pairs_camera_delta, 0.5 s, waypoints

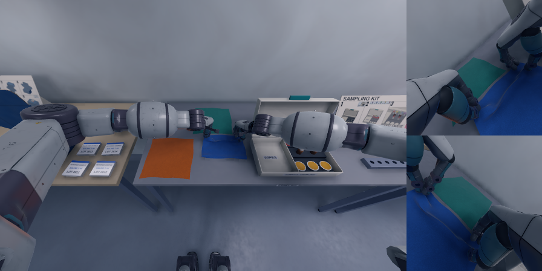R 219 14 840, 0 64 77, -22 -75 63, 18, tips 22 41 152, 29 78 153, 6 80 154. L 23 -5 817, 0 63 77, -30 74 -60, 0, tips 20 -52 153, 30 -62 155, 5 -60 154. Base. Head 0 50. Camera 672, 0 -64 -77

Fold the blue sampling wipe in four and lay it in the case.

R: position x=+1 y=+3 z=+3 rotation rx=-0.1 ry=+0.1 rz=-0.1 grip=-18 thumb thumb_x=+3 thumb_y=+25 thumb_z=-9 index index_x=+0 index_y=-18 index_z=-5 middle middle_x=+0 middle_y=-10 middle_z=-3 | L: position x=+0 y=+0 z=+0 grip=+1 thumb thumb_x=+5 thumb_y=-31 thumb_z=-14 index index_x=-2 index_y=+21 index_z=-10 middle middle_x=+2 middle_y=+9 middle_z=-5 | base forward=+0 left=+0 turn_left=+0.0 | head pan=-0.1 tilt=+0.0
